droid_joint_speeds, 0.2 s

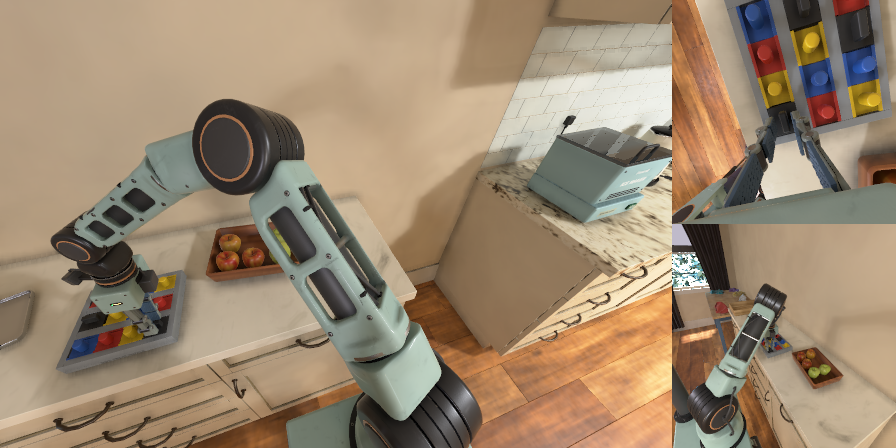R joints -21 45 40 90 -29 50 -21, 395 445 67, 1 14 -99, 100 0 1, 26. Torso joints 395. Base. Camera -1 110 637, 70 -22 -68, -30 -95 0

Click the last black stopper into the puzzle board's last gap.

[0.01, -0.11, 0.08, -0.16, 0.11, 0.27, -0.07, 0.81, 0.000, 0.000, 0.000, 0.00]
